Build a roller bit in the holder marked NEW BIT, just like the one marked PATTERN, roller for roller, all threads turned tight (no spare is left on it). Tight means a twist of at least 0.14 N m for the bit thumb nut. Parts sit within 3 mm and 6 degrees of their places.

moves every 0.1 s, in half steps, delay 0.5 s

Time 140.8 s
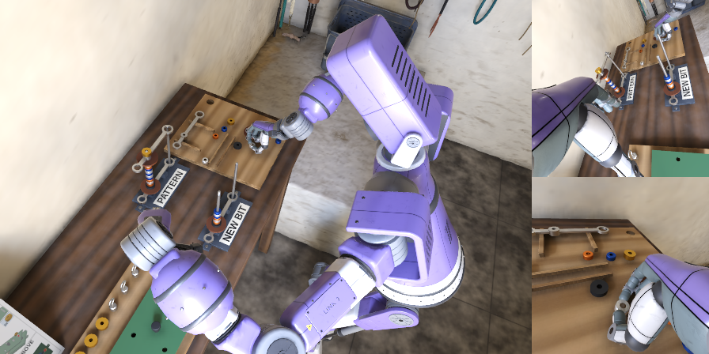C551 R524782501467593482452500588006t518531606i518561608m507543569r490540561e601702533 L473722370500600500515500401096t515512623i521394624m504394625r487393622e530703311

R471424435500476500500
R469424435500476500500e462456486
R471428433500478500500e457452481
R472432428498478500500e456458477
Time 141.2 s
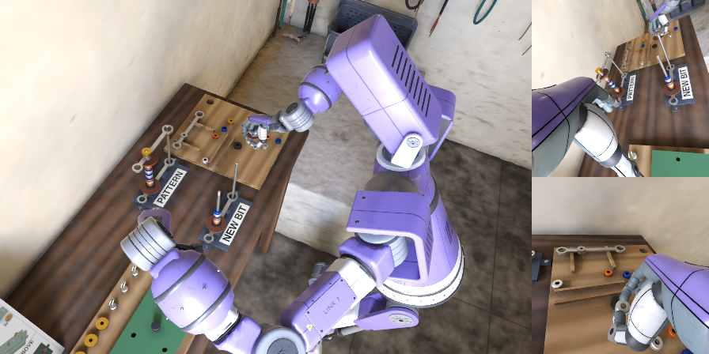C551 R519767490470593478441500581007t517531606i518561608m507544568r490541561e595695532 L473722370500600500515500401096t515512623i521394624m504394625r487393622e530703311

R472442422498476498500e450464470
R475454413500476498500e443468466
R479468406500476500500e437476457
R484482401500478500500e434486451
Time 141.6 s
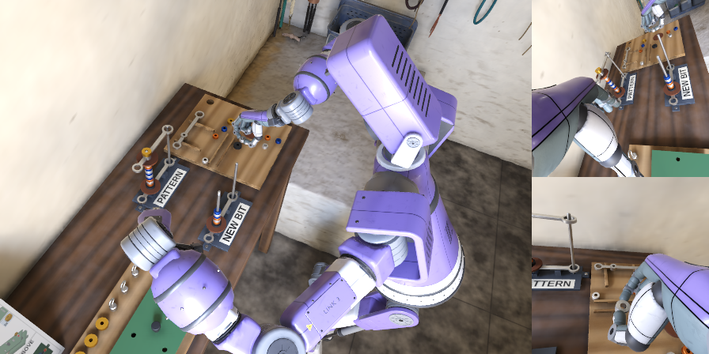C551 R513750475474593473428499569007t517531606i518561608m507544568r490541561e586686529 L473722370500600500515500401096t515512623i521394624m504394625r487393622e530703311

R486492401500480500500e435490449
R488500398498480500500e436496443
R484506403498482500500i501496498r500500499e440502442
R483508414500486502500t500501500i501495498m500500499e446504442
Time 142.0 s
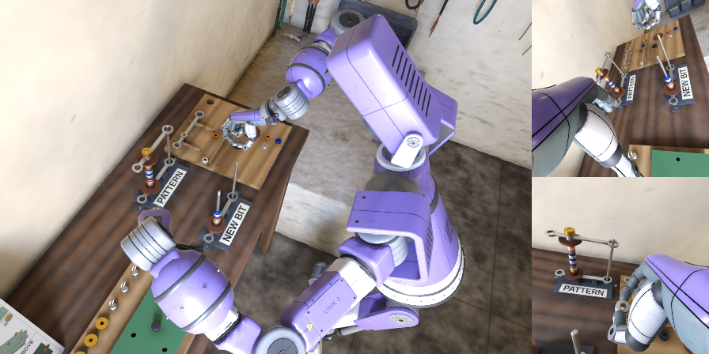C551 R507738457480593469416500555007t517531606i518561608m507544568r490541561e574679521 L473722370500600500515500401096t515512623i521394624m504394625r487393622e530703311

R482508430500492502500i501496498r500501499e455506446
R485508450e468508460
R491508469e480510474
R495502489498500500500m500500501r500500501e494502491
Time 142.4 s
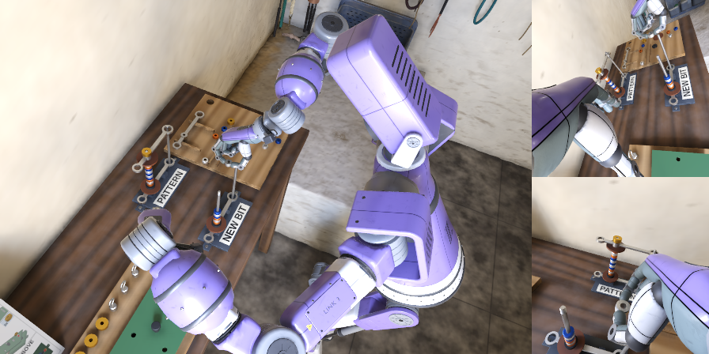C551 R504737435485593466409501541007t517531606i518561608m507544568r490541561e560678509 L473722370500600500515500401096t515512623i521394624m504394625r487393622e530703311

Ri500497498
hold
hold
R500502502
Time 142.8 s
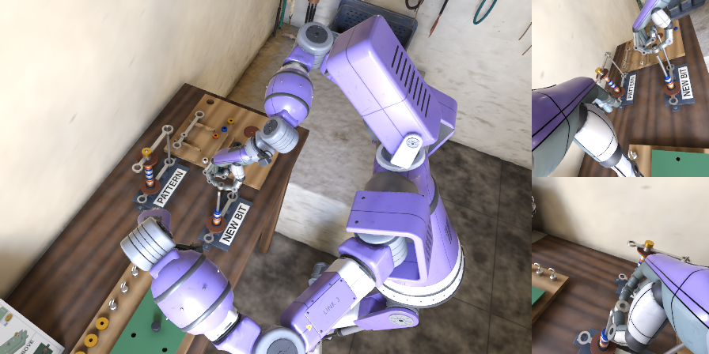C551 R501739421486593466407500537007t518531607i518560608m507544567r490542559e552679499 L473722370500600500515500401096t515512623i521394624m504394625r487393622e530703311

hold
R500504502
R500506500
R500508500
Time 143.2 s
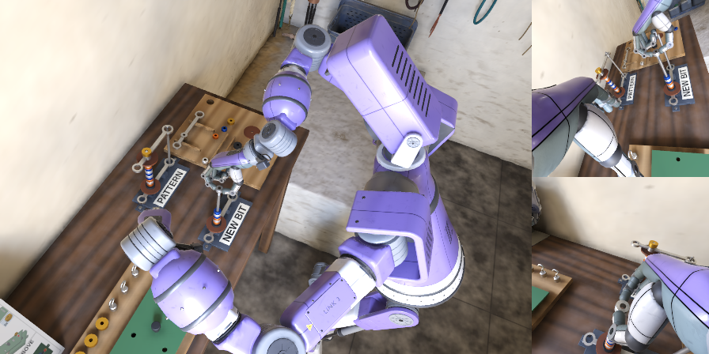C551 R500739421486593465407500537007t518531607i518561608m507544568r490542560e552679499 L473722370500600500515500401096t515512623i521394624m504394625r487393622e530703311

R500510500
R500508500
hold
hold
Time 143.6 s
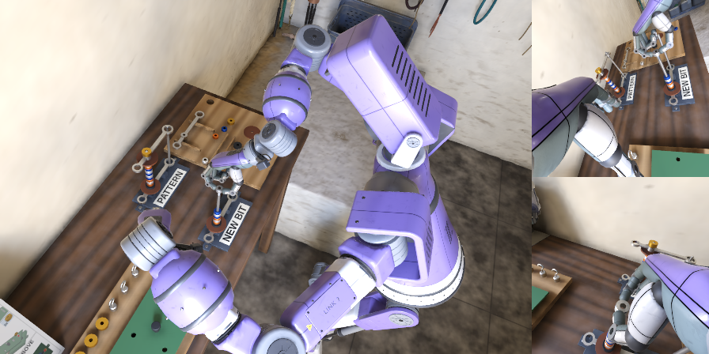C551 R500740421486593465407500537007t518531607i518561608m507544568r490542560e552680499 L473722370500600500515500401096t515512623i521394624m504394625r487393622e530703311

R500514500
R498530500
R500548500
R500560500e492534494
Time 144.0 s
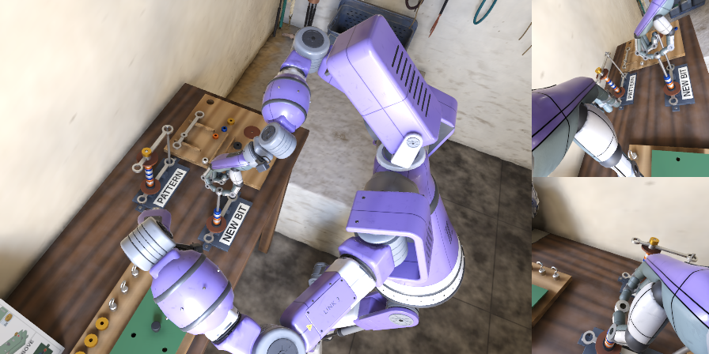C551 R500741421486593465407500537007t518531607i518561608m507544568r490542560e552681499 L473722370500600500515500401096t515512623i521394624m504394625r487393622e530703311

R500566500e492538494
R500562500e494538493
R500548500
R500530500
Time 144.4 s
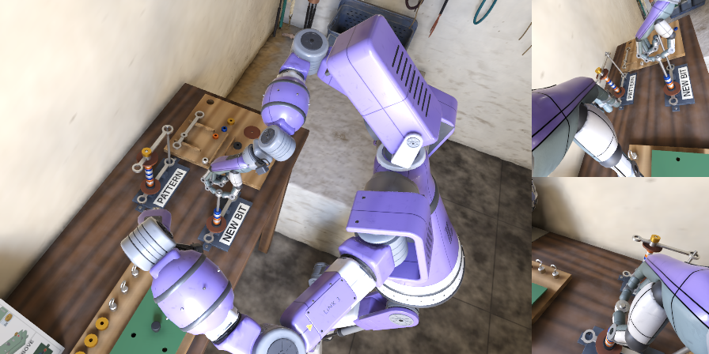C551 R500746421486593465407500537007t518531607i518561608m507544568r490542560e551685499 L473722370500600500515500401096t515512623i521394624m504394625r487393622e530703311

R502518500
hold
hold
hold
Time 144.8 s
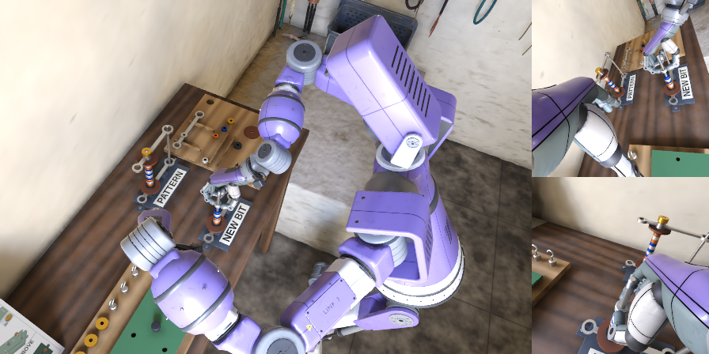C551 R500760421486593465407500537007t518531607i518561608m507544568r490542560e550693498 L473722370500600500515500401096t515512623i521394624m504394625r487393622e530703311

hold
R500498500t500500499i500498499
R500496500t500499500i500499500
Ri500501500
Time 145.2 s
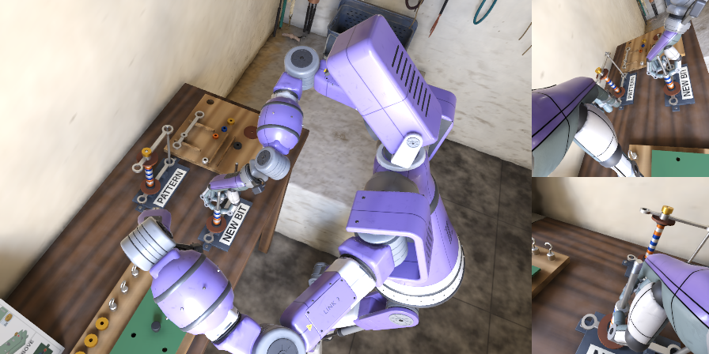C551 R500763421486593465407500537007t518531607i518561608m507544568r490542560e550695497 L473722370500600500515500401096t515512623i521394624m504394625r487393622e530703311

R500492502t500498500i500502500
R500478502t500498500i500503500
R500458500t500497500i500503500
R500434500t499496500i499506500m500500502r500499502e505452505
R500414500m500499504r500499504e507438505
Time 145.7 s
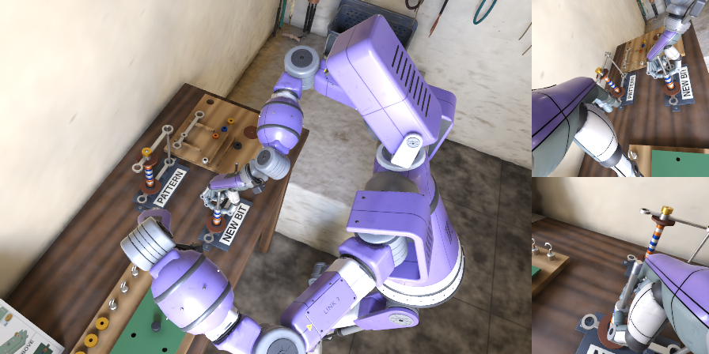C551 R500762421486593465407500537008t518530607i518561608m507544568r490542560e550694498 L473722370500600500515500401096t515512623i521394624m504394625r487393622e530703311

R500400500m500499505r500499504e512432506
R499404506r500499503e519436512
R499434541500496500500m500500502
R499468580500494500500r500500501
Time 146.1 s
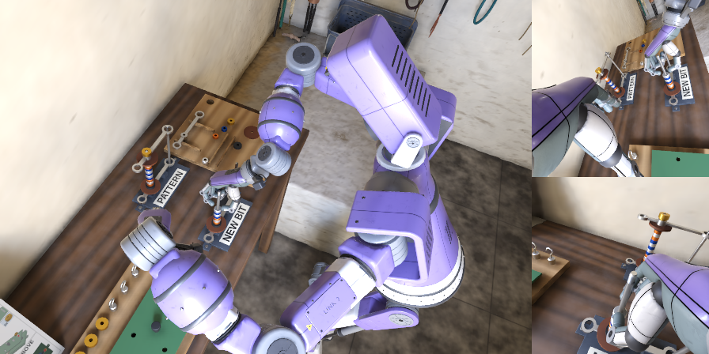C551 R500755421486593465407500537013t518527607i518564608m507544568r490542560e550689499 L473722370500600500515500401096t515512623i521394624m504394625r487393622e530703311

R500492600500492500500m500500501
R499498605500492500500e574506574
R501506604500492500500e576510565
R500506602500492500500e579512560
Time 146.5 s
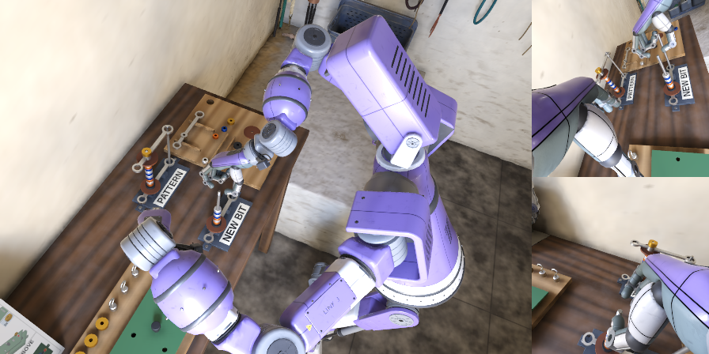C551 R500735422486593465407500536017t517524607i517569608m507543573r490540565e556676503 L473722370500600500515500401096t515512623i521394624m504394625r487393622e530703311

R498512603500492500500e574514549
R499524605500492500500e571516542
R498536601500490500500e560522532
R498546593502490500500
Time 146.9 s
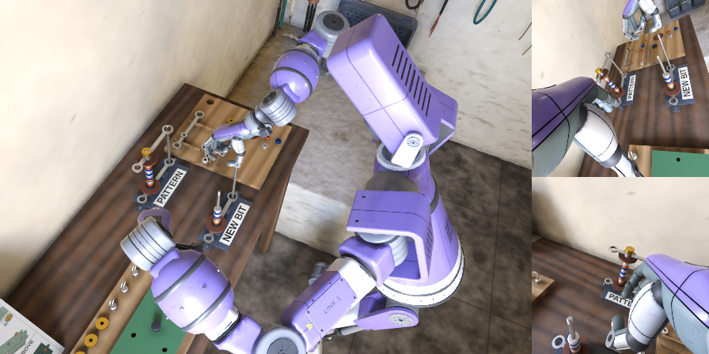C551 R500733444488593464405500531017t517524607i517569608m507543574r490540566e572678519 L473722370500600500515500401096t515512623i521394624m504394625r487393622e530703311

R499556588502490500500
R500564584500490500500
R500566584500492500500
R500566582500492500500
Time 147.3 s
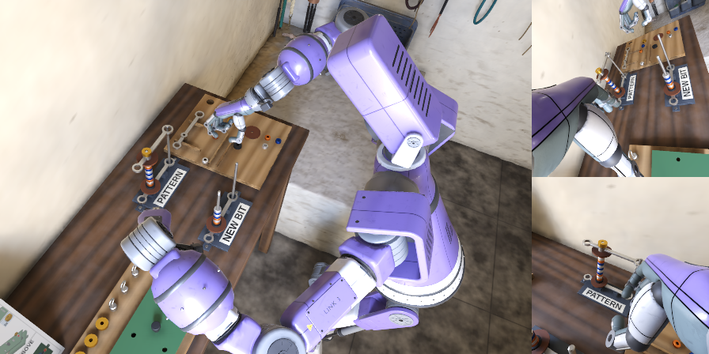C551 R501737467490592463403500525017t517524607i517569608m507543574r490540566e587682529 L473722370500600500515500401096t515512623i521394624m504394625r487393622e530703311

R499568580500490500500
R497564579502490500500
R497564580502490502500
R500566582502490502500
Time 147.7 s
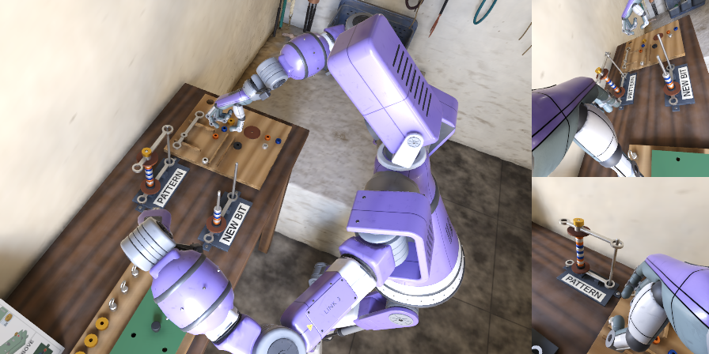C551 R501751488494593463401500517017t517524607i517569608m507543574r490540566e594688532 L473722370500600500515500401096t515512623i521394624m504394625r487393622e530703311

R501564578500492500500
R499560570500492500500
R500546553500492502500
R500528535
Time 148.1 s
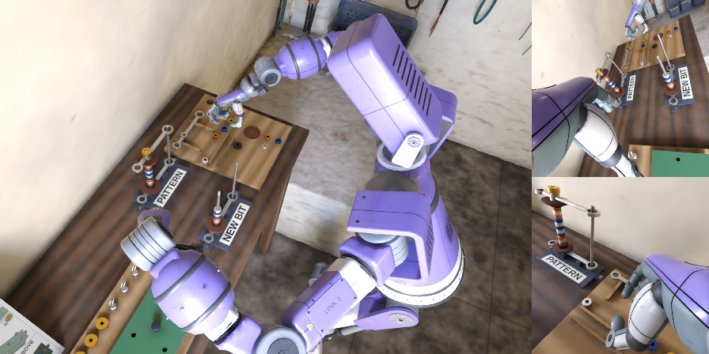C551 R500764504496593462401500511017t517524607i517569608m507543574r490540566e596696532 L473722370500600500515500401096t515512623i521394624m504394625r487393622e530703311

R500514516502498500500
hold
R500500500
hold
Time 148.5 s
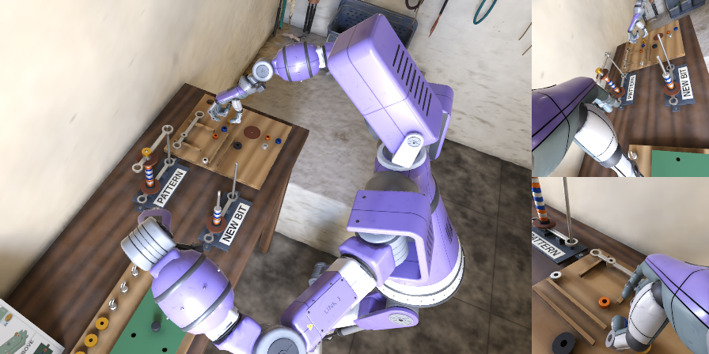C551 R501777520499592462400500504017t517524607i517569608m507543574r490540566e593707530 L473722370500600500515500401096t515512623i521394624m504394625r487393622e530703311

R500500498
R499508486
R501518475e496498501
R501526475
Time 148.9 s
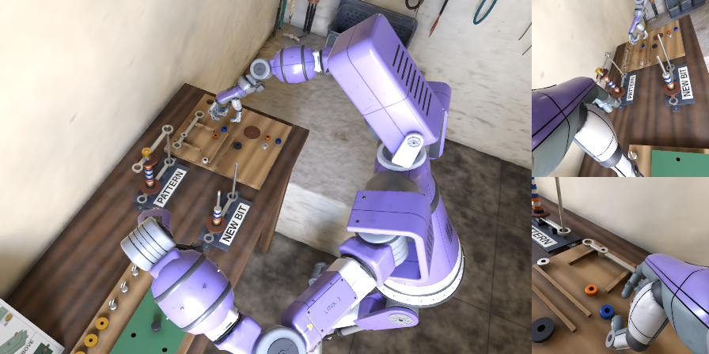C551 R501780523499593462400500503017t517524607i517569608m507543574r490540566e593709530 L473722370500600500515500401096t515512623i521394624m504394625r487393622e530703311

R500526484
R500520492
R500512500
hold
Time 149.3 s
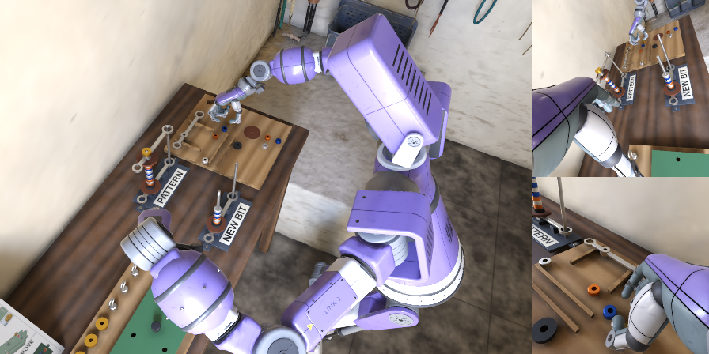C551 R501782520499593463400500503017t517524607i517569608m507543574r490540566e592708530 L473722370500600500515500401096t515512623i521394624m504394625r487393622e530703311

hold
Rt500503500i500497500
Rt501505500i501495500
Ri501495500
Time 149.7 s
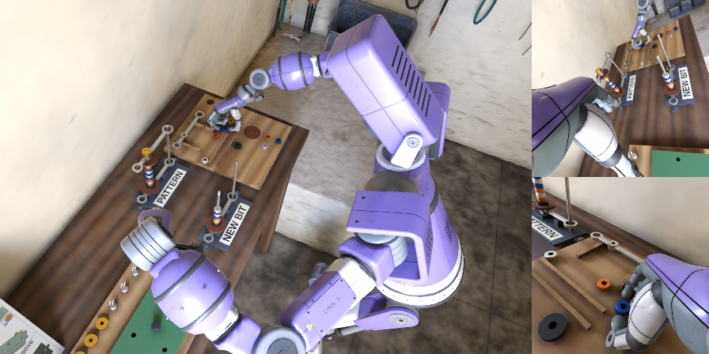C551 R501786518499593462400500503017t517524607i517569608m507543574r490540566e591710529 L473722370500600500515500401096t515512623i521394624m504394625r487393622e530703311

Ri501495500
Rt500502500i501495500
Rt499502500i500495500
Ri499499500
Rt500501499i500498499
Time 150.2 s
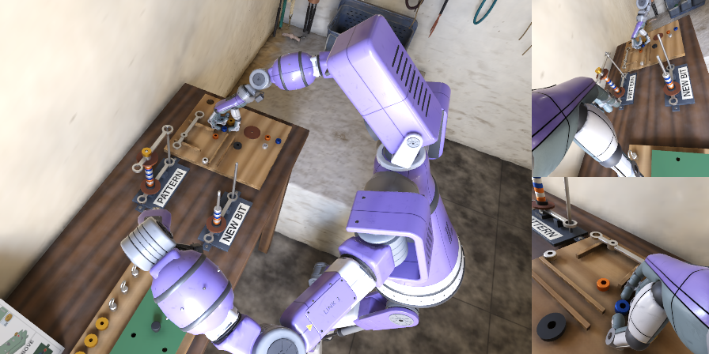C551 R501786518499593463400500503011t518528606i518564608m507543574r490540566e591710529 L473722370500600500515500401096t515512623i521394624m504394625r487393622e530703311

R500498500t500503498i501497498m500500497r500500497
R500482498
R499462494t500502499i500496498m500500497r500500497
R498444474500504500500t500501500i500496499m500500497r500500497
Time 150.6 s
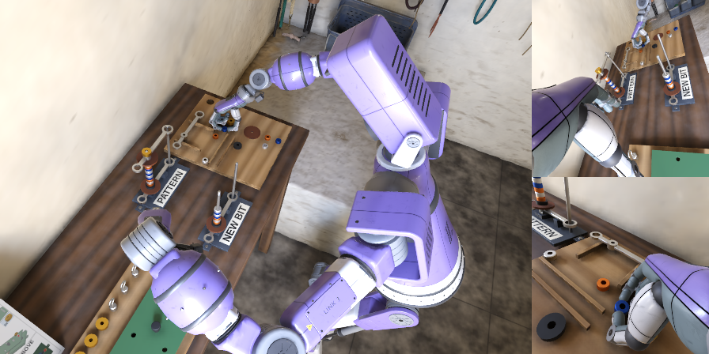C551 R501786518499593462400500503007t518530607i518560608m507543574r490540566e591710529 L473722370500600500515500401096t515512623i521394624m504394625r487393622e530703311

R496436448500506500500m500500497r500501498
R495430431500508500500m500501498e504434509
R495430423500510500500i501496498
R495432423500510500500
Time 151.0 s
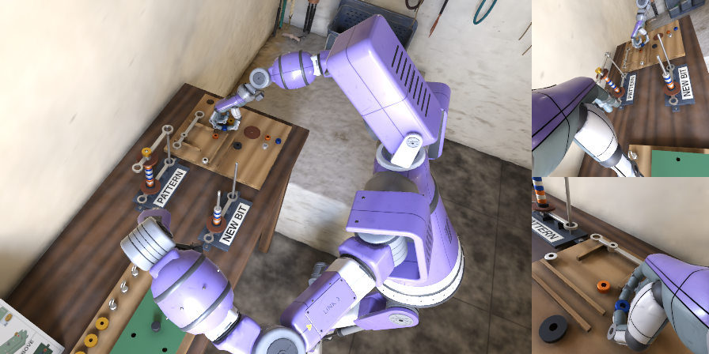C551 R501782518499593463400500503006t518531606i518561608m507543571r490540563e592708530 L473722370500600500515500401096t515512623i521394624m504394625r487393622e530703311

R495430421498510498500t500502499i501495498m500500499r500500499
R497432421498510498500t500502498i501495497
R495432421500510500500t500503498m500500498r500501498
R495432421500512500500m500500498r500501498
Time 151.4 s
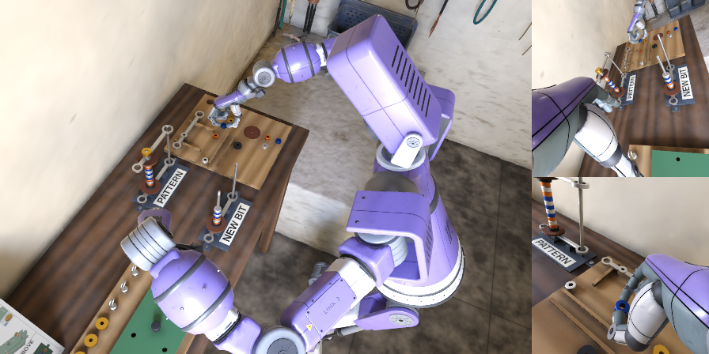C551 R500768504496593463400500509006t518531607i518560609m507544568r490541561e593695532 L473722370500600500515500401096t515512623i521394624m504394625r487393622e530703311

R497434421498512498500e474464485
R498442416498510498500m500500499r500500499
R500452410500510500500
R507466402500510500500
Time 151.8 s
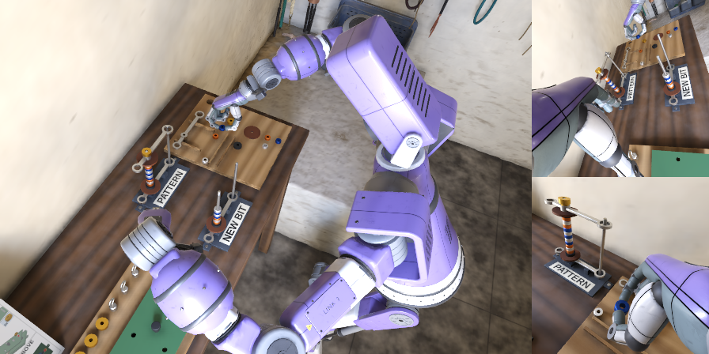C551 R499753487494593464401500516006t518531606i518560608m507544567r490542560e591686531 L473722370500600500515500401096t515512623i521394624m504394625r487393622e530703311

R511474401500510500500e446482467
R513488401500510498500e437484459
R516496398498510500500e434488451
R516500398498508500500e432492443
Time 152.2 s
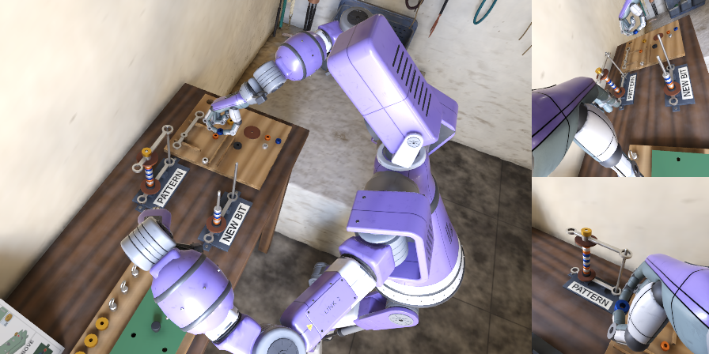C551 R498740468491593464403500524006t518531606i518561608m507544565r490542558e584679527 L473722370500600500515500401096t515512623i521394624m504394625r487393622e530703311

R515504400500508500500e431494438
R508508406500508500500e431500429
R497510421e442506433
R491510441e460502448
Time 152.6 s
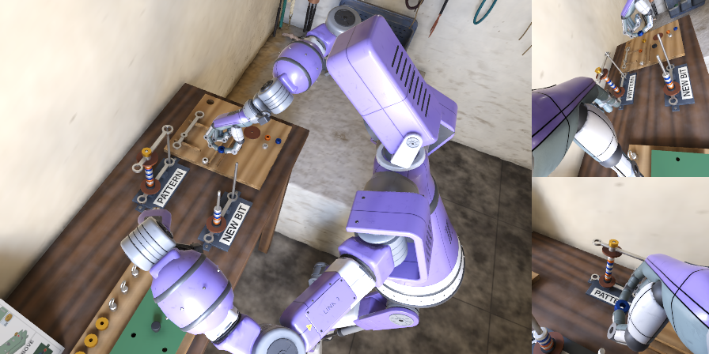C551 R501736446488593465405500531006t518531606i518561608m507544565r490542558e570676518 L473722370500600500515500401096t515512623i521394624m504394625r487393622e530703311

R489508461t500501499e473506461
R493504479i501495498
Rt499500499i500496498m500500501r500500501
Rm500500502
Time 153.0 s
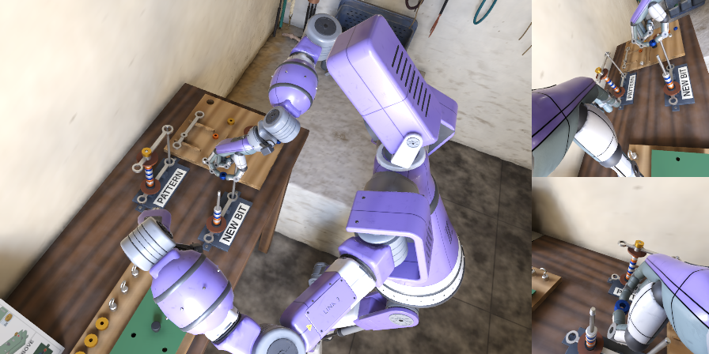C551 R502738426486593465407500536006t518531606i518561608m507544565r490542558e556676503 L473722370500600500515500401096t515512623i521394624m504394625r487393622e530703311

R500498502500502500500r500499502
Ri501496498
hold
R500502500
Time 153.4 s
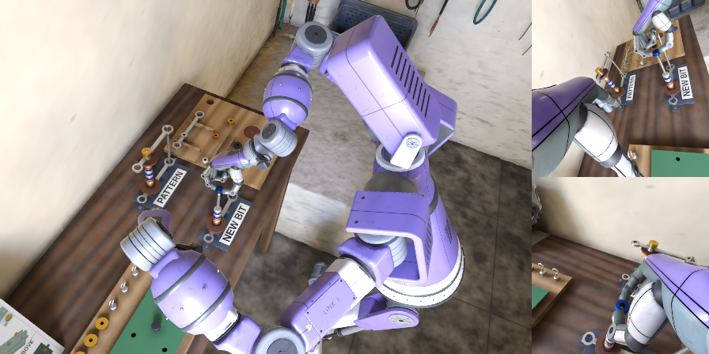C551 R500739421486593465407500536006t518531606i518561608m507544565r490542558e552676499 L473722370500600500515500401096t515512623i521394624m504394625r487393622e530703311

R498504500
R498508500
R500512500
R500512500
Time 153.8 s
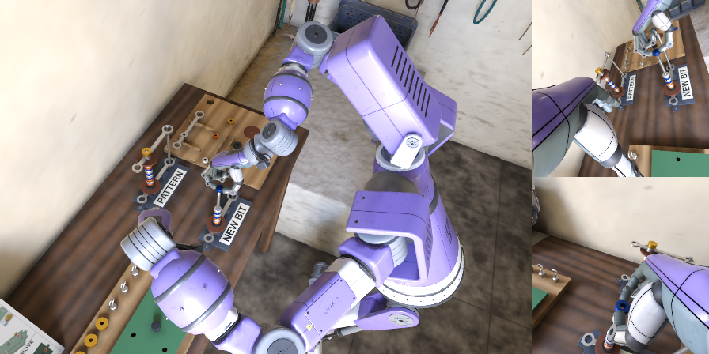C551 R500739421486593465407500537007t517531606i518560608m507544567r490541560e552676498 L473722370500600500515500401096t515512623i521394624m504394625r487393622e530703311

R500508500
hold
hold
hold
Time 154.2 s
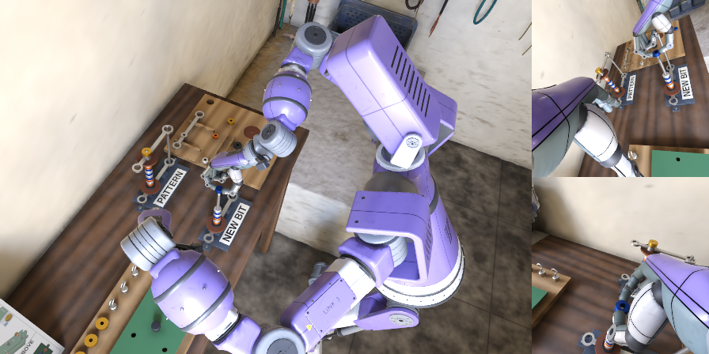C551 R500740421486593465407500537007t517531606i518560608m507544567r490541560e552678498 L473722370500600500515500401096t515512623i521394624m504394625r487393622e530703311

R500518500
R500542500
R500564500e490538494
R500574500e490544492
R500562500e493540495
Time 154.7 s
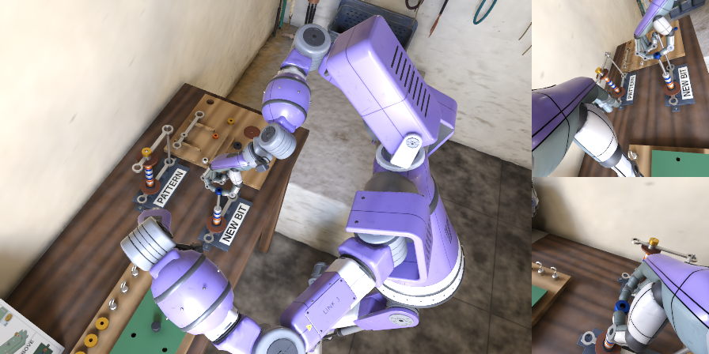C551 R500742421486593465407500537007t517531606i518560608m507544567r490541560e552678498 L473722370500600500515500401096t515512623i521394624m504394625r487393622e530703311

R500546500e495532497
R500522500
hold
hold
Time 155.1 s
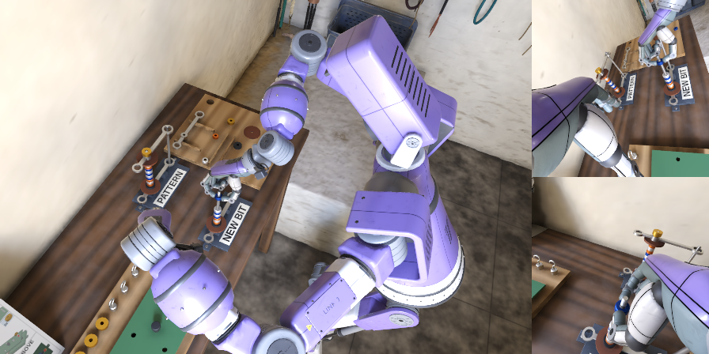C551 R500752421486593465407500537007t517530606i518560608m507544567r490541560e550686497 L473722370500600500515500401096t515512623i521394624m504394625r487393622e530703311

hold
Rt500501500i500498499
R500498500t500499500i500499500
R500496500i500501500
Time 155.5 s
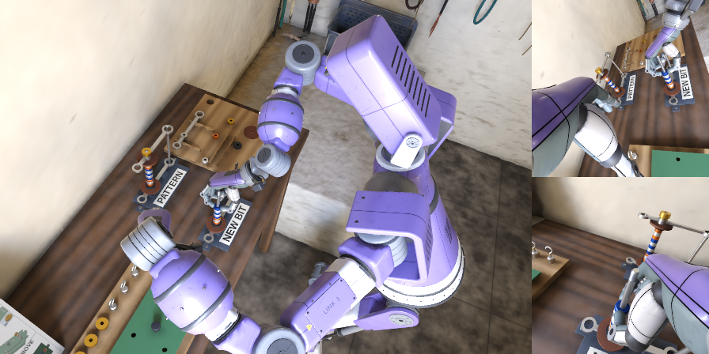C551 R500760421486593465407500537007t517530606i518560608m507544567r490541560e549690497 L473722370500600500515500401096t515512623i521394624m504394625r487393622e530703311

R500492500t500498500i500502500
R500478500t500498500i500503500
R500460500t500497501i500503500
R500434500t499495500i499507500m500500503r500499502e507452505
R500414500t499497499i499506499m500499505r500499504e512440506
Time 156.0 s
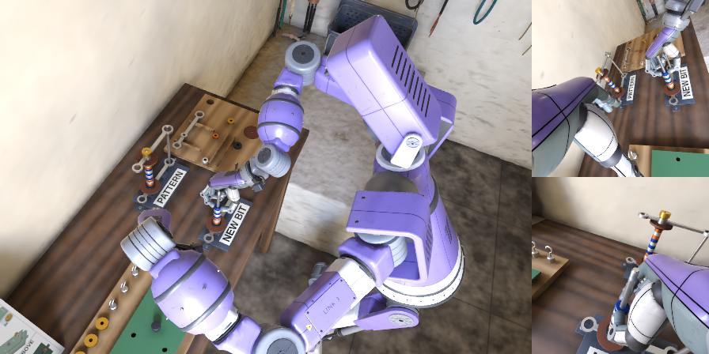C551 R500760421486593465407500537008t518530607i518561608m507544567r490541560e549690497 L473722370500600500515500401096t515512623i521394624m504394625r487393622e530703311

R503404505t500499499m500500505r500499505e518438508
R508408517500502500500m500500504e526440515
R521442547500508500500e539458538
R534482578500514498500
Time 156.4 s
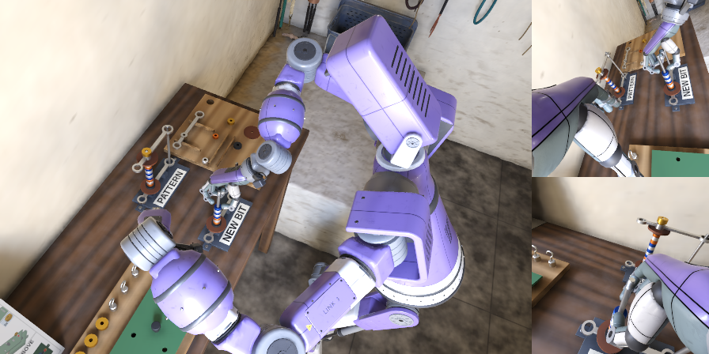C551 R500753421486593465407500537013t517527607i518564608m507544567r490541560e550684498 L473722370500600500515500401096t515512623i521394624m504394625r487393622e530703311

R542502595500518498500r500500501
R542506597500518500500e564508566
R542504595500518500500e571504562
R541506593500518500500e577510561
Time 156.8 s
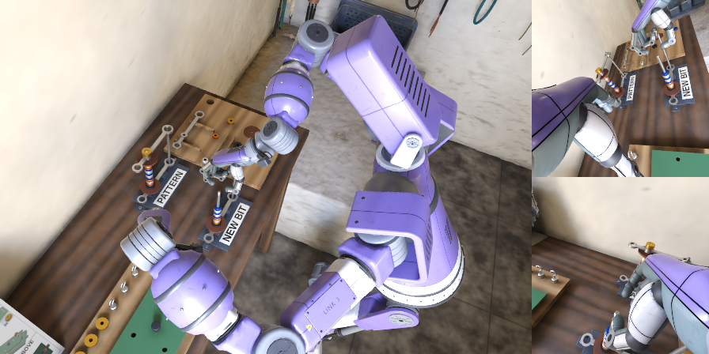C551 R502733424485593465408499538017t517525606i517569607m507544573r490540565e556672502 L473722370500600500515500401096t515512623i521394624m504394625r487393622e530703311

R541512591502518500500e578518556
R541524593502520498500e578524548
R538538588500520498500e577530542
R537550584500520500500e573538535
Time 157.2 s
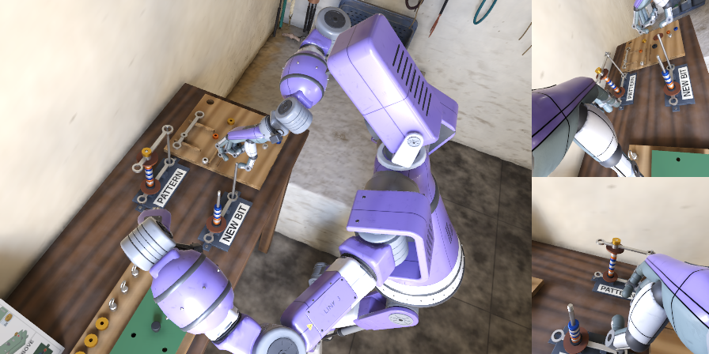C551 R510734444481593467413500550017t517525606i517569607m507544574r490540566e571674518 L473723370500600500515500401096t515512623i521394624m504394625r487393622e530703311

R535556576502520500500
R533560575502522500500
R533566575500522500500
R533566573500520500500
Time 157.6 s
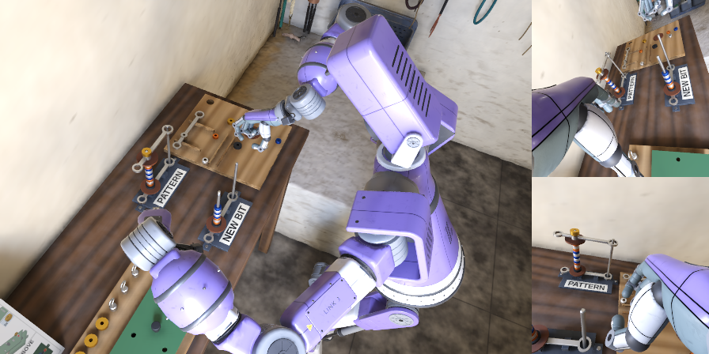C551 R519737464477593470422500562017t517525606i517569607m507544574r490540566e589679529 L473722370500600500515500401096t515512623i521394624m504394625r487393622e530703311

R533566573500522500500e557528508
R533564573500522500500
R533564573502520500500
R532564571502520500500
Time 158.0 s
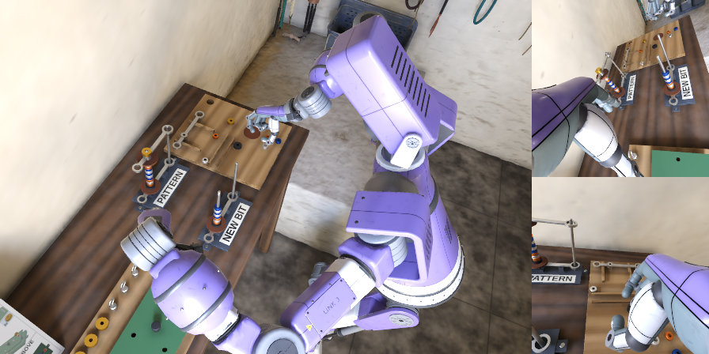C551 R527750481472593475432500574017t517525606i517569607m507544574r490540566e604689534 L473722370500600500515500401096t515512623i521394624m504394625r487393622e530703311

R530562569500520500500
R526556562500518500500
R521542549500514500500e524518497
R515528531500510500500
